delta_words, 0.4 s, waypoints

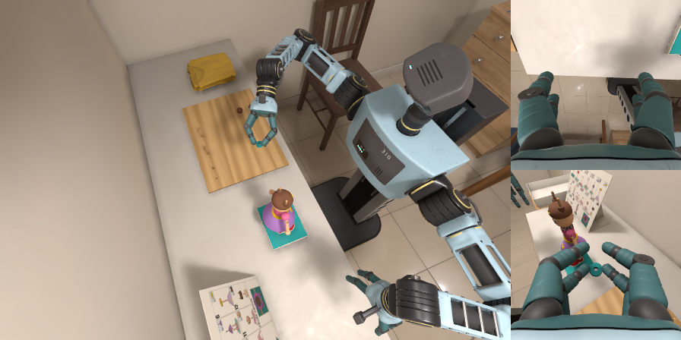R 0 642 433, -15 49 -86, -99 0 17, 16, tips 19 -16 131, 19 16 131, -19 17 131, -19 -17 131. L 283 734 -7, 0 100 0, -39 0 92, 112, tips 19 66 131, 19 -66 131, -19 -66 131, -19 66 131. Base. Camera 945, -2 89 46, 100 2 0

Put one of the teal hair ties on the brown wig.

R right 36 up 56 near 121 tipnear 1 ccw 15 close 1t500500500i500500500m500496499r500504499 L right 0 tipaway 0 B500500500
